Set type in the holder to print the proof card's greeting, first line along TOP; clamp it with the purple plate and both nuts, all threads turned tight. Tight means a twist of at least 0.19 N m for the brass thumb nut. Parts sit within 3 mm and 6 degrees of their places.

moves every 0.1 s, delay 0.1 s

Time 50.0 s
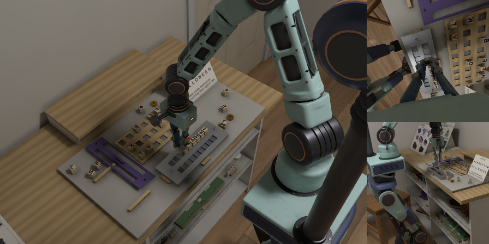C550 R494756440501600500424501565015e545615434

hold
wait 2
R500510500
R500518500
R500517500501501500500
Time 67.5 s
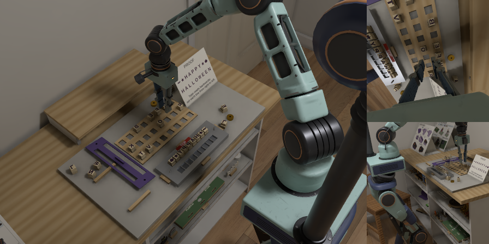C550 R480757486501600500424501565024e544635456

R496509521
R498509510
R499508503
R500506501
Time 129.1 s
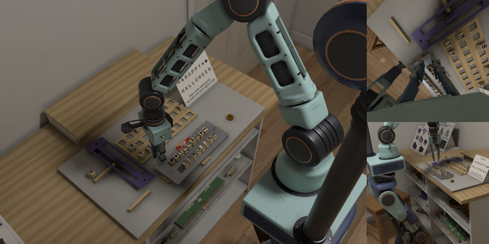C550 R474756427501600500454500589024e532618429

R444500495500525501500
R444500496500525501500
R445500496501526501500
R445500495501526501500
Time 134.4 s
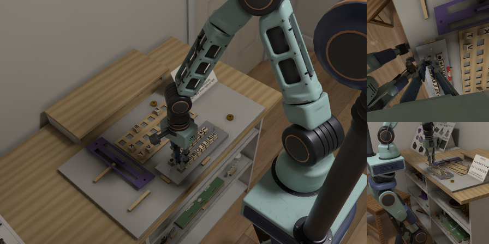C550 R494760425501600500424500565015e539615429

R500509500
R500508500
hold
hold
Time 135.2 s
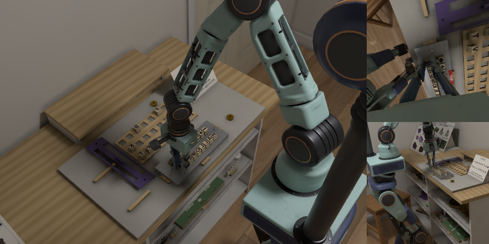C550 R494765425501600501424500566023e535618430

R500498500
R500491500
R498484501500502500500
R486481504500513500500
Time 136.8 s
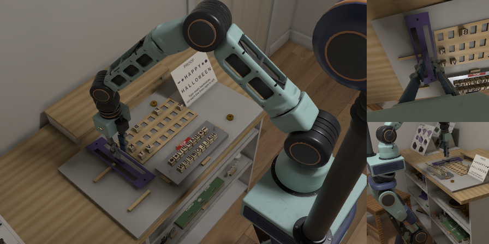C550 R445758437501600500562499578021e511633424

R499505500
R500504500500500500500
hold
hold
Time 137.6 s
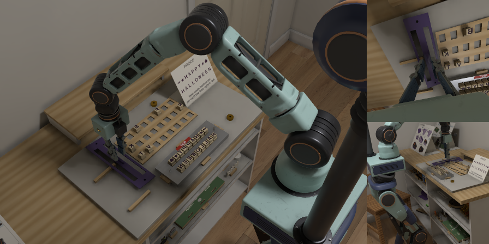C550 R444762437497600496565505576021e511635427

R499511499496500504500
R498509497
R499506500500500500479
R500503501
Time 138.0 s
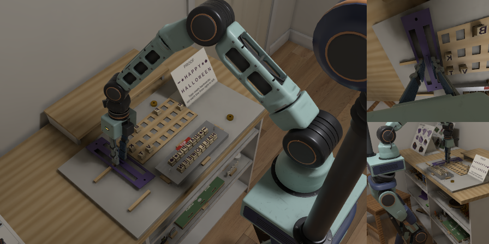C550 R444768437489598487564517575021e514638435

hold
hold
hold
hold
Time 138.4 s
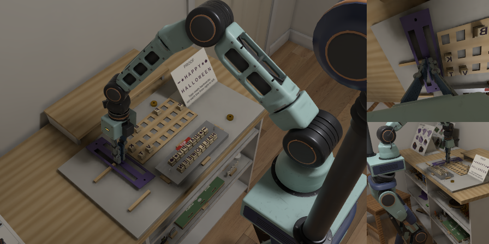C550 R444769438489599487564517575005e513639435

R500499500
R500492500
R501485499501500499500
R501480500508500494500
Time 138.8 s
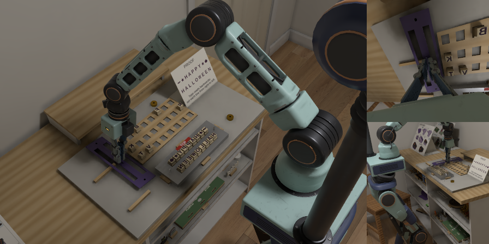C550 R444768438489599487564517575005e514638435

R501480498513500489500
R502488483510500491500
R505498470505501496500
R506504466
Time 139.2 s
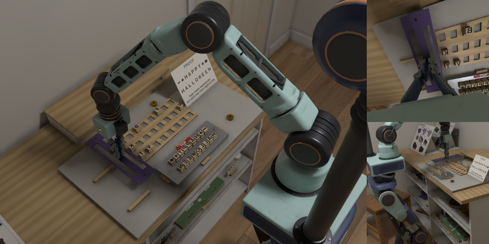C550 R444760435500600499565500576005e510633423

R505507469
R503509480
R502509491499500500500
R501508497
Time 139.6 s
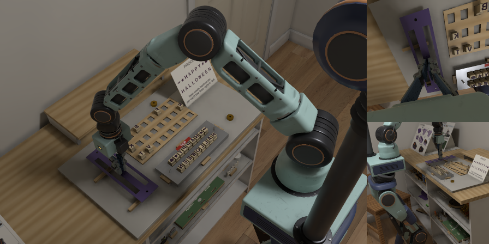C550 R446763422501600502565498576005e508631415

R500509499
R500508499
R500506500e498504504
hold
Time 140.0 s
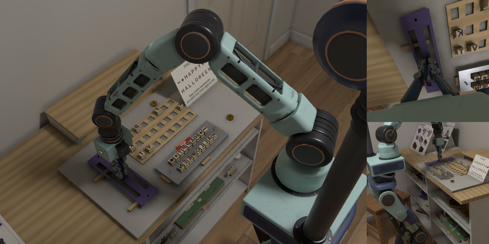C550 R447767421501600501565499576005e507633416

hold
hold
R500501500500500500515
hold
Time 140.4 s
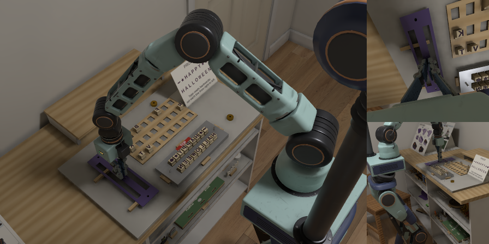C550 R447767421500600501565499576005e507634417

hold
hold
hold
hold
R500498500500500500540
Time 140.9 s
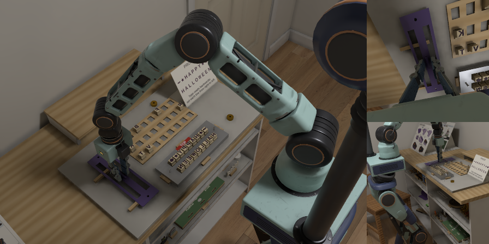C550 R447768421500600501565499576021e507634417

R500494500500500500540
R500490500500500500540
R500486500500500500540
R500487500500500500540
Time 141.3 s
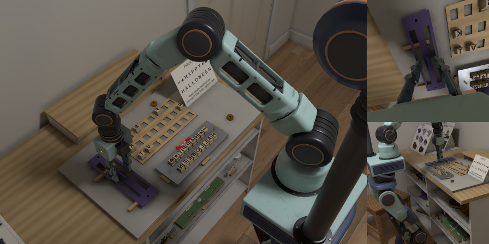C550 R447764421500600501565499576049e508632416

R500491500
R499495500
hold
hold
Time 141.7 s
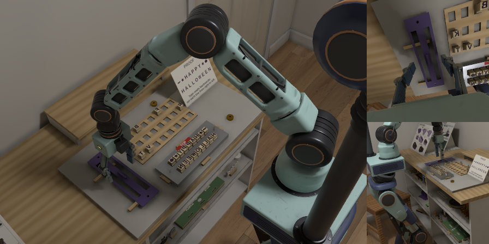C550 R447761421500600501565499576082e510630416

hold
R501509500
R501517500
R500519500
R500515500
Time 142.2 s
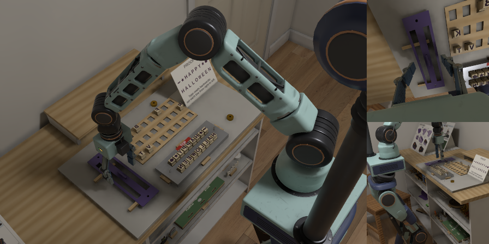C550 R447765421500600501565499576082e508632416

R500509500
R500505500500500500483
hold
hold
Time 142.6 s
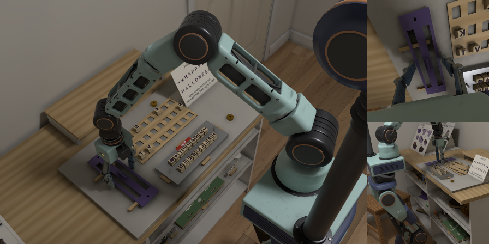C550 R447769421501600501565499576082e506635417

hold
hold
hold
R500498499
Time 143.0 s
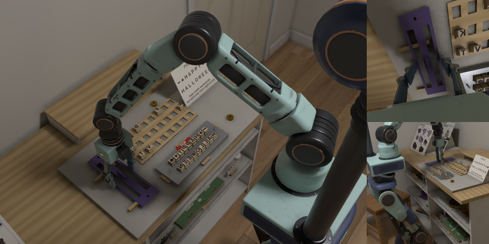C550 R447769421501600501565499576073e506635417

R500492499500500500490
R500486500
R500483500
R502482501500501500500
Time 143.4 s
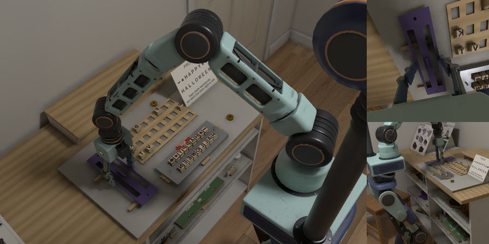C550 R447766421501600501565499576073e507633416

R511479505500508500500
R521476510500517500500
R536483516500528500500
R546494520500536500500
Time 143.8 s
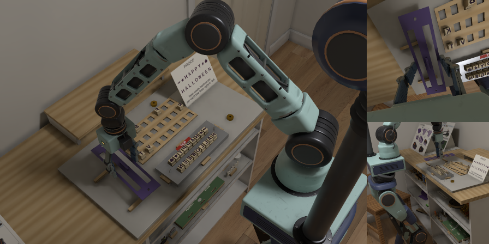C550 R452757423500600501575499567072e514625415

R551500522500540500500
R551500522500540499500
R552500522500540499500
R551500522500540499500
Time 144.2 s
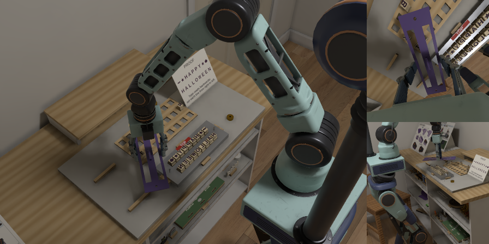C550 R473755432500600501599500515072e524616413

R551500522500539500500
R548501521500537500500
R541503518500532499500
R532506514500525499500
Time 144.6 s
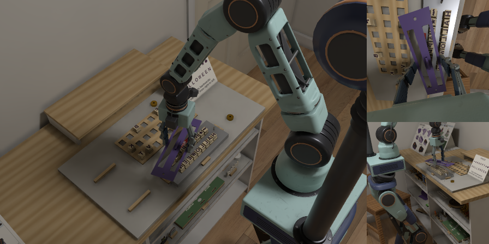C550 R495756441499600501590501457072e533611413

R519508509500515499500
R509509504500507499500
R503508501
R501506500
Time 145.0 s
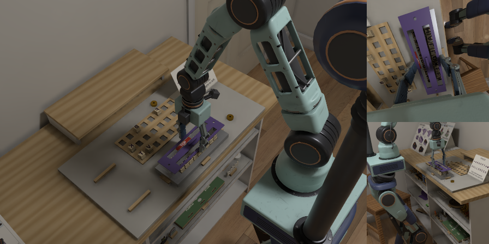C550 R505759445501600500576500434072e534611415

R500503500
hold
hold
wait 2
R500503499
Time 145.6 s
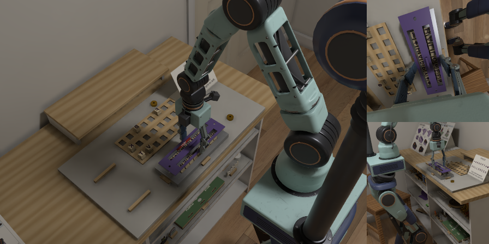C550 R505760445501600500576500435072e533612416

R500506499
R501507499
R501507500
R500507500
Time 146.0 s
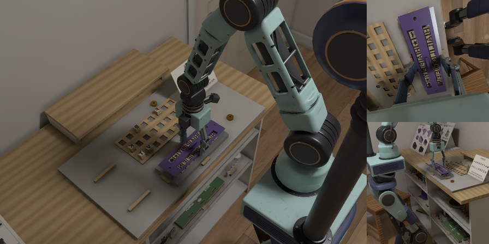C550 R505763445501600500576500435072e531613417

R499507500
R500507500
R500506500
R500503500500500501500
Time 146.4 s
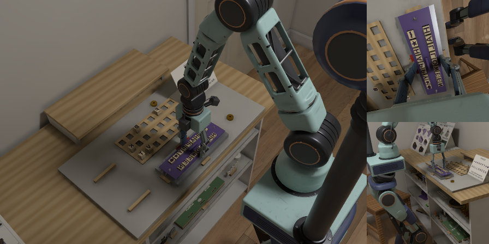C550 R505766445501600500576500435072e529615419

hold
hold
hold
R500501500499500500510
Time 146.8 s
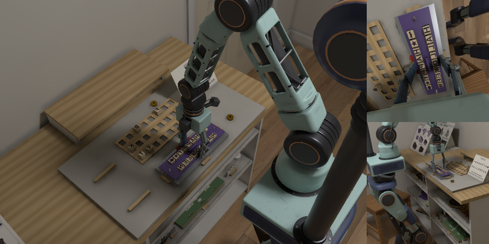C550 R505766445500600501576500435072e529616419

R500501500500500500504
R500500500500500500500
hold
R500500500
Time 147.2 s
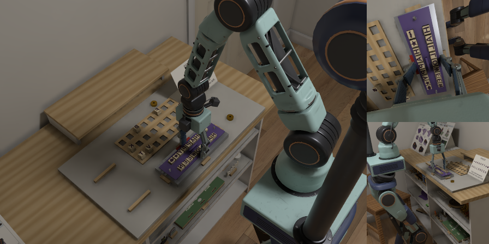C550 R505767445500600500576500435077e529616420

hold
R500498500
R500488500
R502479502500497500500
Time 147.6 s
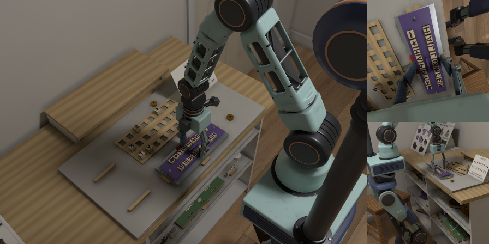C550 R505766445501600500576500435077e529616420

R509477509500488500500
R516481518500477500460
R523489528500467500460e528494518
R529496533500460500460
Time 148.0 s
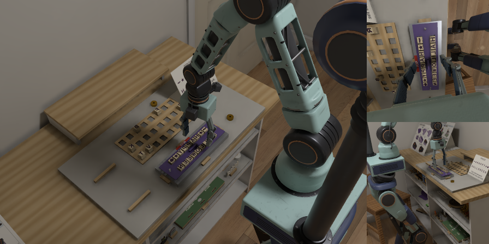C550 R510757451500600500590500456073e538610418

R530500534500458500466
R530500534500457499500
R530500535501457499500
R530500535501457500500
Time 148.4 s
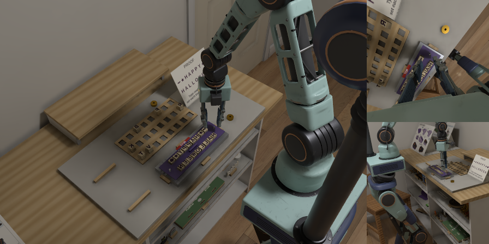C550 R523756465500600500598500518034e549611429

R529501533500458500500
R528503531500461500500
R524506527501466500500
R518509521501474500500
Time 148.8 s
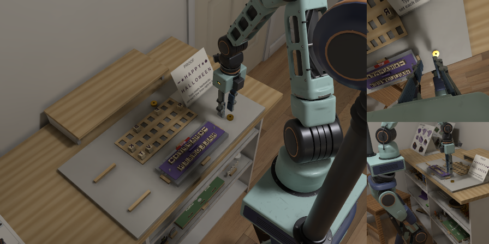C550 R536757479500600499571500571034e561613438

R510510512501485499500
R504510505501493499500
R501509501
R500506500500500500500
